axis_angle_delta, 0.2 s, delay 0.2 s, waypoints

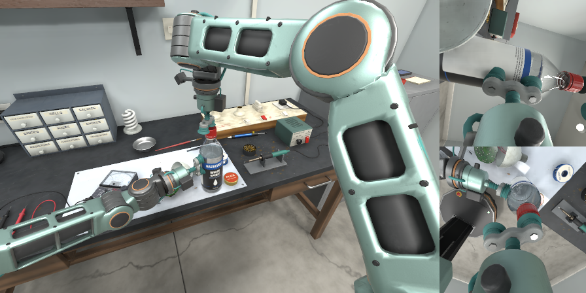R 597 -166 259, -1 3 -100, 77 -63 -2, 40. L 603 -146 123, 30 -95 2, 0 2 100, 0. Camera 132 -30 550, 75 -28 -59, -35 -94 0

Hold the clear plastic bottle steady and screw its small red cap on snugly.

right position: -0.1 0.0 0.1; rotation: -0.90 0.42 0.12 0.1
left position: 0.0 0.0 0.1; rotation: 0.92 -0.11 -0.37 0.7
